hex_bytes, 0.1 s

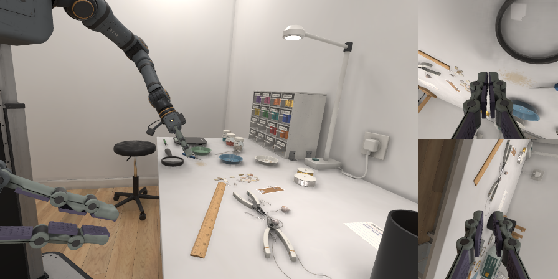R -120 155 215, 76 44 49, 28 -89 37, 14. L -62 216 733, 54 79 -31, -8 41 91, 1. Camera 272, 2 22 98, 100 -7 0

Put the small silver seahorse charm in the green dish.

800800800800800800DE27C489B7E773480C851FFF
